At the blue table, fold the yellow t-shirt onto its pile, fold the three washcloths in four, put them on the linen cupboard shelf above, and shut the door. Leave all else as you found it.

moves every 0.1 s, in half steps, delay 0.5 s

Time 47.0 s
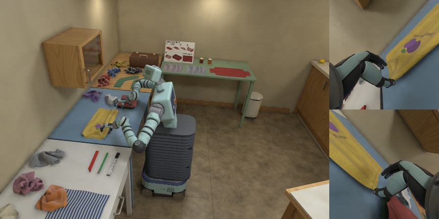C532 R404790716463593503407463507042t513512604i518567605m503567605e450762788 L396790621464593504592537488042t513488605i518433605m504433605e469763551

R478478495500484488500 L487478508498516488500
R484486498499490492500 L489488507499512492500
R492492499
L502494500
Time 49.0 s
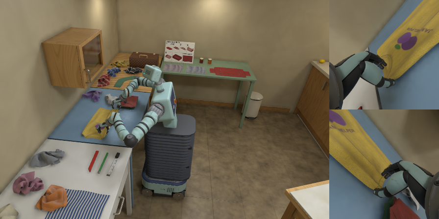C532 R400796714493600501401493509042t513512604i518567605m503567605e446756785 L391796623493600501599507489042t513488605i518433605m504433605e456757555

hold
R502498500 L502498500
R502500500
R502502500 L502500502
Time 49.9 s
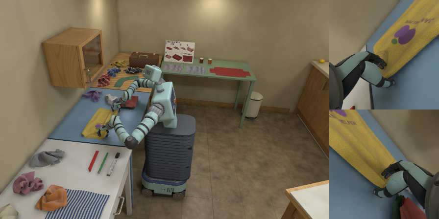C532 R400802714493600501401493510042t513512604i518567605m503567605e446760784 L390802622493600501599507490042t513488605i518433605m504433605e456761556

L500502502
Rt500500501 Lt500500499
hold
hold
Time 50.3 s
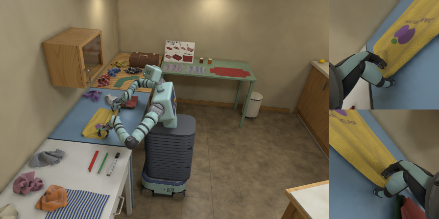C532 R400803714493600501401493510042t513512604i518567605m503567605e447760784 L391802622493600501599507490042t513488605i518433605m504433605e456761556

Lt501499500
Rt499499500 Lt501498500
Rt500502500i500497500m500497500 L502500500t501497500i500503500m500503499
R502502500t500505500i500495500m500495500 Lt500495501i500505500m500505500
Rm500495500 Lm500505500
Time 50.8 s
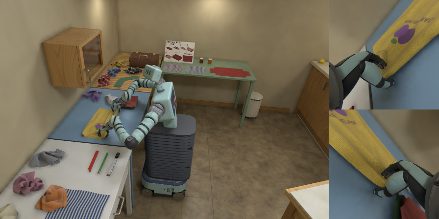C532 R400802714493600501401493509042t513513605i518567605m503567605e447760784 L390803623493600501599507490043t512489604i518433605m504433605e456762556

Rt500505500i500495500m500495500 Lt500495500i500505500m500505500
R500500502t500505499i500495500m500495500 Lt500495500i500505500m500505500
Rt500506499i500495500m500495500 Lt500494500i500505500m500505500
Rt500505500i500495500m500495500 Li500505500m500505500
R502502500t500504500i500495500m500495500 Lt500494500i500505500m500505500
Rt500504500i500495500m500495500 Lt500493500i500505500m500505500
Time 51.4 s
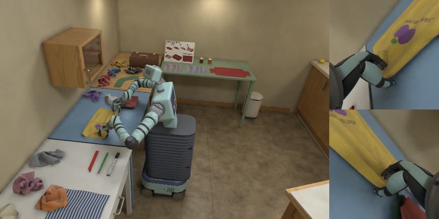C532 R400802714493600501401493509036t513514605i518563605m503563605e446760784 L391802622493600501599507490038t512488605i518437605m504437605e456762556

Rt500505500i500495500m500495500 Lt500493500i500505500m500505500
Ri500494500m500495500 Lt500493500i500506500m500505500
R504504501t500504500i500494500m500495500 Lt500492500i500506500m500505500
Rt500505500i500493500m500495500 L502504500t500492500i500506500m500505500
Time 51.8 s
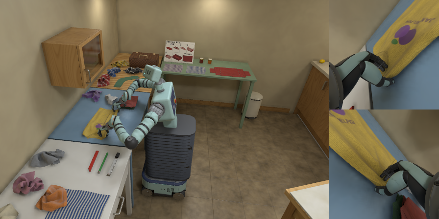C532 R400802714493600501401493509026t513520604i518558605m503557605e447760784 L390802623493600501599507490030t512485605i518442605m504443605e456761556

Rt500505500i500493499m500495500 Lt500492499i500507499m500506499
Rt499505500i500492499m500494500 Lt500492499i500507499m500506499
R502504500t499506500i500498499m500494500 L502502502t500493499i500507499m500505500
Rt500507499m500499499 Lt501494499i500501499m500505500
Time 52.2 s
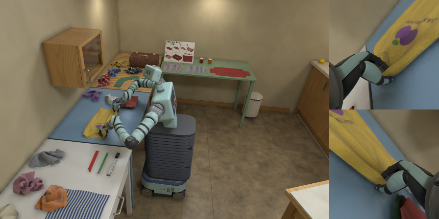C532 R400802714492600501401492510017t513524605i518553606m503552605e447760784 L390802622493600501599507490019t512479605i518447606m504449605e456761556

Rt500508499m500500499 Lt501497499i500500499m500506499
R504504501t500508499 L504504501t501495499i500503499m500502499
R504502501t500508497i499495498m500498499 Lt502482494i499513496m500505497
Rt502522490i499485494m501492497 L502502500t504468485i498521490m501509494
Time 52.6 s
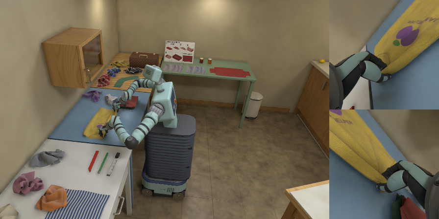C532 R400802714492600501401492510009t513527605i518548606m503548606e447760784 L390802622493600501599507490005t512472605i518453606m504455605e457762556

Rt504533481i498476489m501487494 Lt506461477i497526485m501513492
Rt505537477i498474486m501486493
R502504500m500486493
hold
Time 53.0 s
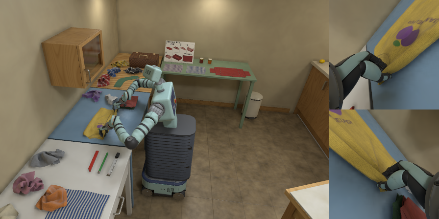C532 R400802714492600501401492509004t513531605i518548606m503548605e447760784 L390802623493600500599507490004t512472605i518454605m503457606e456762556

Li497526485m500514492
hold
hold
hold
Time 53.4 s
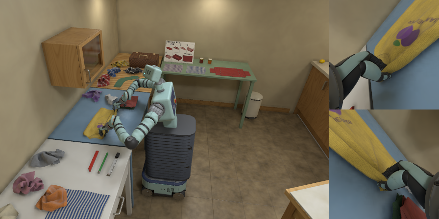C532 R400802714492600501401492510002t513532605i518546605m505546605e447760784 L390802623493600501599507490001t512470605i518456606m504457605e456762556

Lt506461477
R502506502
L502504500
hold
hold
R502504500 L502502500
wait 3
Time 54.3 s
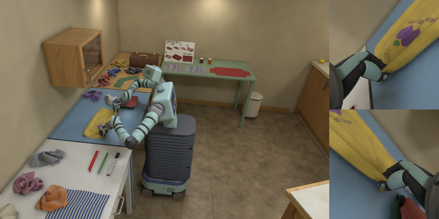C532 R400802714492600501401492509001t513532605i518546605m504546605e447760784 L390802622493600501599507490001t513470605i518456606m504457606e456762556

R500500502 L500498502
R496496501 L496494501
R490486503 L492486501
R485476504500502502500 L486474502500500502500
R479466505 L479464503
R475460505500500502500 L473460503499500504500
R471458504499500504500 L469458504501502504500
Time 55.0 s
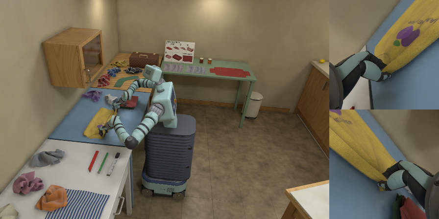C532 R400802714493600501401493509001t513532605i518546605m504546605e446760784 L390802623493600501599507490001t513470605i518456606m504457606e456762556

R467458506 L467458504501500504500
R465458505499500504500 L467458504499500504500
R465460505499500506500 L465458503499500504500
R465460505 L463458503501500504500
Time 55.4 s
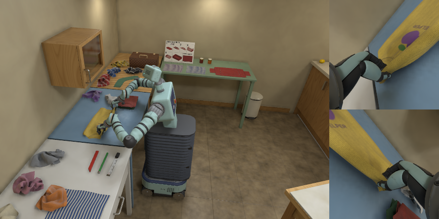C532 R395797715492600501401492510001t513532605i518546605m504546605e445758784 L386797623492600500599508490001t513470605i518456606m504457606e454760557

R465460505501500504500 L463460503501500506500
R465462505501500504500 L463462505
R463462507499500506500 L463464505499500504500
R461464507499500506500 L463464505499500506500
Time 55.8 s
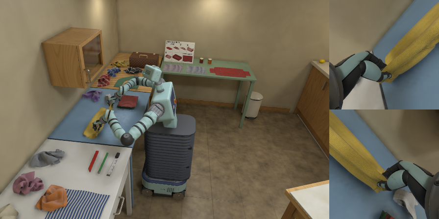C532 R387788716489599501401489510001t513532605i518546605m504546605e444753783 L378788623489599501599511490001t513470605i518456606m504457606e449757559

R461466505501500506500 L461466505501500506500
R461466505501500506500 L459466505501500506500
R461466505501500506500 L459466505501500506500
R459470507499500506500 L459468505499500506500
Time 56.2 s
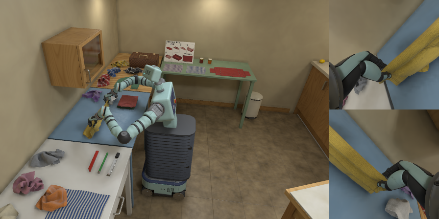C532 R379780717487599501401487510001t513532605i518546605m504546605e442749781 L369780624487599502599513490001t513470605i518456606m504457606e444756563

R457470506499500506500 L459470505499500506500
R459472507501500506500 L459472505501500506500
R461474505501500506500 L461472505501500506500
R467476504 L467476506499500506500
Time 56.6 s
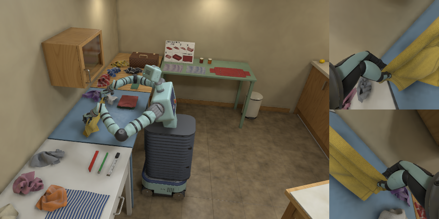C532 R369773718483598502402483510001t513533605i518546605m504546605e439746778 L359773625483599502598517490001t513470605i518456606m504457606e439755568

R475482505499500504500 L473482505499498506500
R483486504499500504500 L483486504
R492490503 L492490503
R498494502
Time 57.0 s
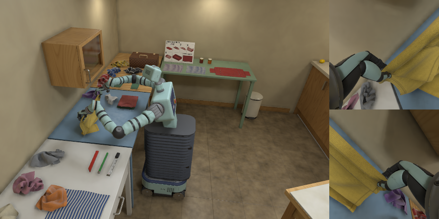C532 R359767719479598502403479510001t513533605i518547605m504547605e437744774 L350767626479598502597521490001t513470605i518456606m504457606e433753573

R502496500500500502500 L502496500
hold
hold
hold
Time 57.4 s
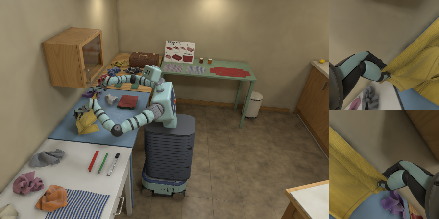C532 R353764720477597502403477510001t513533605i518547605m504547605e435743771 L344764627477597502597523490001t513470605i518456606m504457606e430752577

hold
hold
hold
hold
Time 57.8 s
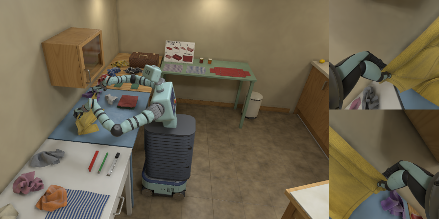C532 R353764719476597502403476510001t513533605i518547605m504547605e435743771 L343764627477597502597523490001t513470605i518456606m504457606e429752578

hold
hold
hold
hold
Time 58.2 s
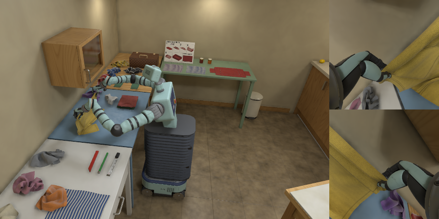C532 R353764720476597502403476510001t513533605i518547605m504547605e435743771 L343764627477597502597524490001t513470605i518456606m504457606e429752578

hold
R504502503 L504500501
R504506501 L504504501500502502500
R504512501502500502500 L504512501502502502500
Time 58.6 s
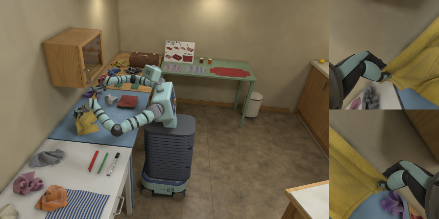C532 R353764720476597502403476510001t513533605i518547605m504547605e435743771 L343764627477597502597524490001t513470605i518456606m504457606e429752578

R508518499501500504500 L508518501501500504500
R514524500501500506500 L512524500501500506500
R520528501501500506500 L518526498501500506500
R529526498499500506500 L527526497501500506500
R535524497499500508500e512516518 L535524497501500508500
R539524497501500508500 L539524497501500508500
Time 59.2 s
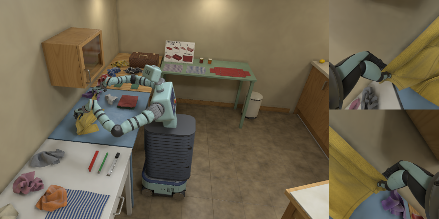C532 R353766719476597503404476510001t513533605i518547605m504547605e435744771 L344766627476597503596524489001t513470605i518456606m504457606e430754577

R541524497501500508500 L539524497501500508500
R538526499501500508500 L535524497501500508500
R534526499501500508500 L534526499501500508500
R534526499501500508500 L534526499501500508500
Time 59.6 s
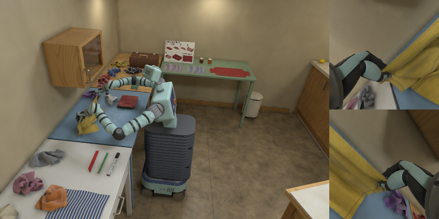C532 R357772719471596503405471510001t513533605i518547605m504547606e437749774 L347772627471596504595529490001t513470605i518456606m504457606e434758573

R535526497501500510500 L533526496501500508500
R535526497501500510500 L533526496501500510500
R535528497501500508500 L533526498501500510500
R533528498501500510500 L533528498501500510500
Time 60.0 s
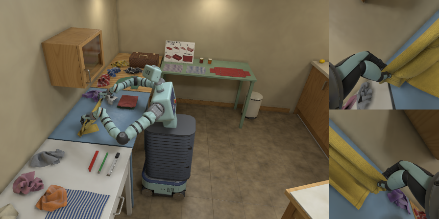C532 R365778718465594504407465510001t513533604i518547605m504547606e441753779 L355778626465593504593536490001t513470605i518456606m504457606e441762568

R533528498501500510500 L531528498501500510500
R533528498503500510500e514524504 L531528498501500510500
R533530498503500510500e514524504 L531530498501500510500
R531530498501500510500e514528502 L529530498501500510500
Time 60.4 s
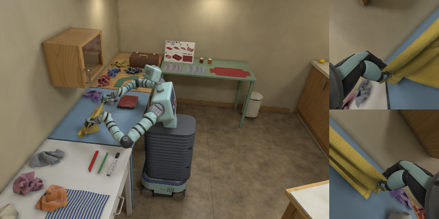C532 R372784717458591504410458509001t513533604i518547606m504547606e444759781 L361784625458591505590542490001t513469605i518455606m504456606e448767564

R529528498501500510500e514528502 L527528497501500508500
R524524499501500508500e512522500 L522522499501500508500i497527485
R520518499501500506500 L518518498501500508500
R514510500501500504500 L512512500
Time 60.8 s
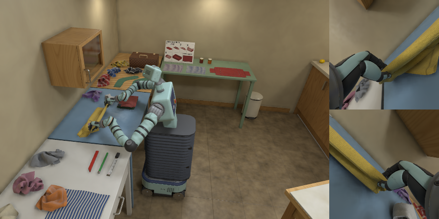C532 R378791717451587505413451509001t513533604i518547606m504547606e448766783 L368791624451587506587549491001t513469605i518455606m504456606e456773561

R508506501499500504500 L508506499500500502500
hold
hold
hold
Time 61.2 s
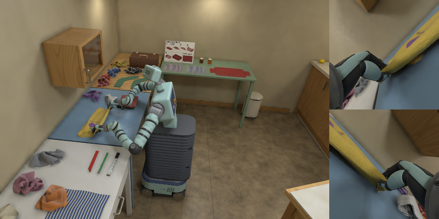C532 R384798716445583506417445508001t513533604i518547606m504547606e451771783 L373797624445583506583555491001t513469605i518455606m504456606e463779560

hold
R504496501t505536478i498475486 Lt506462478
R504494501500500498500t503525487i499484492m500493495 L504494501t504473486i498517491m499507495
R506492501t500502497i500501498m499506498 L506492501498498498500t501496497i500497498m499492499
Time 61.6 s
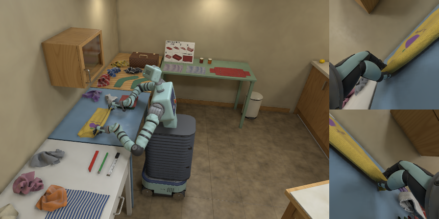C532 R386800716443582506419443508001t513533604i518547606m504547606e452773783 L375800624443582507582557491001t513469605i518456606m504456606e466781560

R506492501500500498500t500485500i500514499m499514499 L506492501t500513500i500483500m500485500
R506492501t500481501i501515500m499515500 L506492501500500498500t500516500i499482499m501485499
R506492501498500498500t500482501i500514500 L506492501500500498500t500516501i499484500m500486500
R506494501499500496500t500492500i500505500m500504500 L506492501t500507500i500494500m500493500
R504494501t500498500i500501500 L504492501498500498500t500502500i500499500
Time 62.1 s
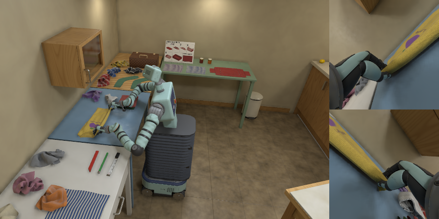C532 R386799716444582506418443508002t513534604i517548606m504548605e452773783 L375799624443582506582557491001t512469605i518455606m503456606e466781560

hold
Li500501500m500501500
R502496500
hold
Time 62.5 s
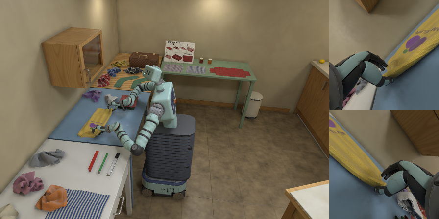C532 R387799716445583506417445509034t513516604i518563605m503563605e452773784 L376798624445583506583556491034t513484605i517437605m504438605e465780560

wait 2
R512496500500500498500 L512496500500498498500
R524496499501500494500 L524496499501498494500
R539494497500500488500e504504501 L539494497500500488500e508476485
R549492496498500484500e504504503 L549490494498502484500
R545484496498496482500e501496506 L545482496496504481500
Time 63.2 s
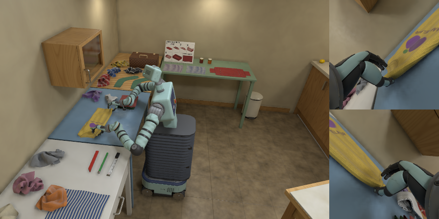C532 R387798716446584506417446509035t513516605i518563605m503563605e452773784 L376798623446584505583555491034t513485604i518437605m504438605e465779560

R533476498499492480500 L533476498497508479500
R520462499499486480500 L520462499497514479500
R512452500499482480500 L512452498496520481500
R506450499500480482500 L506452501496522481500
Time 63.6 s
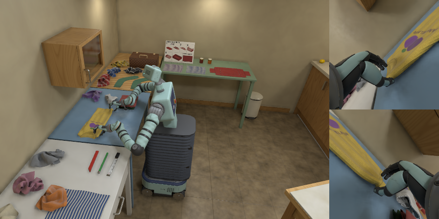C532 R392798716450587506414450509035t513516605i518563605m503563605e453774784 L381798623450586505586550492034t513484604i518437605m504438605e466777558

R500456498502478484500 L501454504496522483500
R496460497502478484500 L497458506496522485500
R493462495502478484500 L495462509494522485500
R489462490502476486500 L492462511494524487500
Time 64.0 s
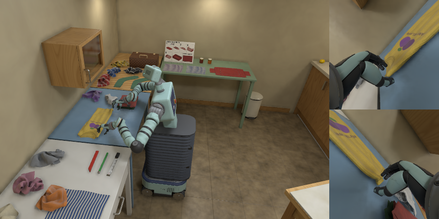C532 R400793715463593502407463503035t513516605i518563605m503563605e453770786 L388793622463593506592537485034t513484604i518437605m504438605e466765553

R487464490502478486500 L490464513496524487500
R485470490502480486500 L488468517496522487500
R483474488502480488500 L486474516496518487500
R487482492501486492500 L488482513497514492500
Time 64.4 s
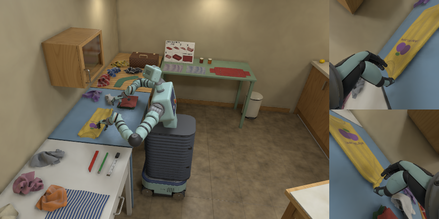C532 R400784714476597498404476488035t513516605i518563605m503563605e451760790 L389784623476597507592525468034t513484604i518437605m504438605e463749550

R490488497501492496500 L495488509499508496500
R498492498 L499492506498504498500
hold
hold
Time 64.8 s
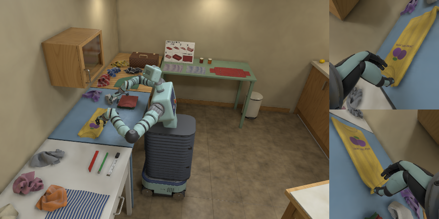C532 R397777712487599497405487471035t513516605i518563605m503563605e449753789 L387777626488599506586514451034t513484604i518437605m504438605e457745553

hold
R499498496500498500500t500494500i500506500m500506500 L497496506500502500500t500505500i500494500m500494500
R497498490500494500500t500492500i500508500m500508500 L492496513500504500500t500508500i500492500m500492500
R494498481500488500500 L483498522500510500500t500507500m500493500
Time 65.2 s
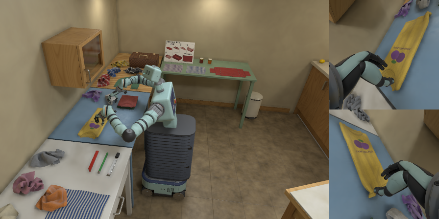C532 R395775710492600497407491464035t513516605i518563605m503563605e447751788 L385775627493600505583509445034t513484604i518437605m504438605e453745555

R494498473502484500500i500503500 L473500533498516500500
R491500464502478500500t500499500 L464500544498520500500
R487502458500472498500 L461502551498524500500
R486504456500470498500 L459502553498526500500
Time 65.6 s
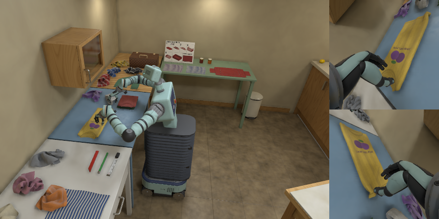C532 R395775710492600497407491463037t513515605i518564605m503564605e447751787 L385774628493600505583509444036t513485604i518436605m504436605e452745556

R488504456500472500500 L461504553498528500500
R489506458500472500500 L463506552498528502500
R489508458500470500500 L463506550500528502500
R489510460500470500500 L466510546500526500500
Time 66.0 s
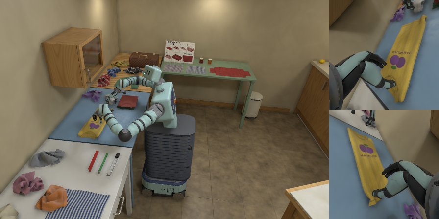C532 R393775704492600497413492452050t513508605i518571605m503571605e444752783 L378775635494600505576507435049t512492605i518430605m504430605e444750562

R489512462500470500500 L468512546498526500500
R491514462500472498500 L470514544498528500500
R491516464502472498500 L472514543498526500500
R490518466502470500500 L475516539498526502500
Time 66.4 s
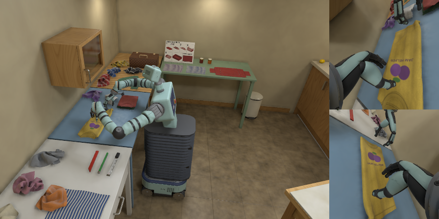C532 R389777694495600496425494434050t513508605i518571605m503571605e439755775 L369777646496600504561506421050t512492605i518429605m504430605e432755574

R492520467500470500500 L477518537498528502500
R492522469500472500500 L479520538498526500500
R492524469500472500500 L481524536498524500500
R494532471500474500500 L484536532498522502500
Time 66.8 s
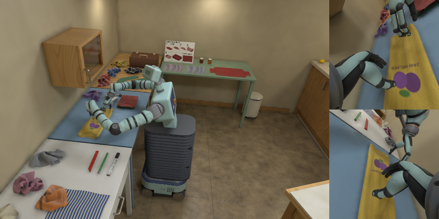C532 R386780685497600496442495419050t513508605i518571605m503571605e436758767 L361780656498600504542504409050t512492605i518429605m504430605e424757588

R495542473500476500500 L486546530500520502500
R497548479500480500500 L489548525500516502500
R496548485500486502500 L493544519500512502500
R499536490500490502500 L498530512500508502500
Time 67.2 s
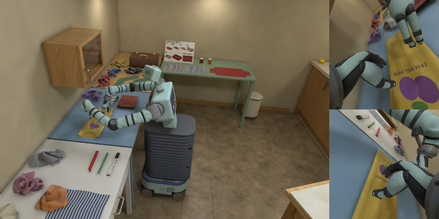C532 R384786677499600497462496408050t513508605i518571605m503571605e433760758 L355785665500600503523503403050t512492605i518429605m504430605e419757603

R501520494 L503516506
R503506496500498500500 L504506503
L504500501500500500500
hold
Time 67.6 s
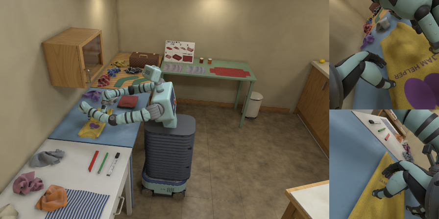C532 R382795671500600497480497402050t513508605i518571605m503571605e432765750 L351795671500600502507502400050t512492605i518429605m504430605e417757617

hold
hold
hold
L506494499
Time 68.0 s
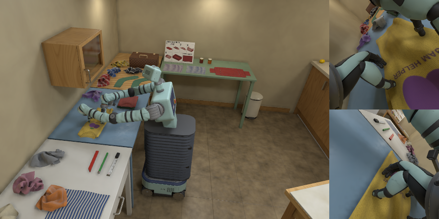C532 R382801670500600496485497401050t513508605i518571605m503571605e433768747 L350801673499600502503502400050t512492605i518429605m504430605e417758622

R502496500
hold
L506496499
hold
hold
